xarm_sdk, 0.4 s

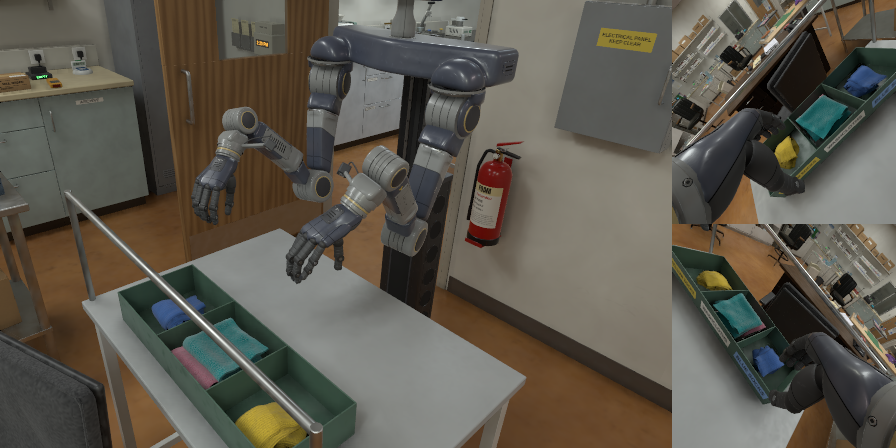R 516 -121 243, 8 3 -100, 91 41 9, 47, tips 15 16 124, 21 78 125, 4 78 125, -12 79 122, -27 81 109. L 518 231 263, 10 -3 -99, -96 26 -11, 85, tips 15 3 124, 21 -97 125, 4 -97 125, -13 -97 121, -27 -95 107. Base. Camera 1071 847 794, -62 -63 -46, -73 69 4
right.set_servo_cartesian([515.8, -120.7, 243.5, 175.0, 0.2, 114.6])
right.set_gripper_position(419)
right.move_thumb(14.7, 15.7, 124.3)
right.move_index(21.3, 77.9, 125.5)
right.move_middle(4.0, 78.3, 125.3)
right.move_ring(-12.5, 78.6, 121.5)
right.move_little(-27.4, 81.1, 109.4)
left.set_servo_cartesian([517.9, 231.3, 263.4, -173.8, -0.1, -105.1])
left.set_gripper_position(756)
left.move_thumb(14.9, 3.4, 124.3)
left.move_index(21.2, -97.2, 125.4)
left.move_middle(3.7, -96.7, 125.1)
left.move_ring(-12.7, -97.1, 121.5)
left.move_little(-27.2, -95.0, 107.0)
base.move(0.0, 0.0, 0.0)

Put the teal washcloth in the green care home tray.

right.set_servo_cartesian([494.9, -128.0, 248.3, 171.1, 0.6, 112.2])
right.set_gripper_position(850)
right.move_thumb(14.7, -12.5, 122.6)
right.move_index(21.3, 103.5, 125.6)
right.move_middle(4.0, 105.4, 125.0)
right.move_ring(-12.5, 104.5, 121.7)
right.move_little(-27.6, 104.2, 102.5)
left.set_servo_cartesian([496.6, 230.8, 263.3, -170.1, 0.2, -104.0])
left.set_gripper_position(850)
left.move_thumb(14.9, 11.8, 123.3)
left.move_index(21.2, -105.6, 124.5)
left.move_middle(3.7, -106.1, 125.0)
left.move_ring(-12.6, -106.4, 121.4)
left.move_little(-27.9, -104.7, 101.9)
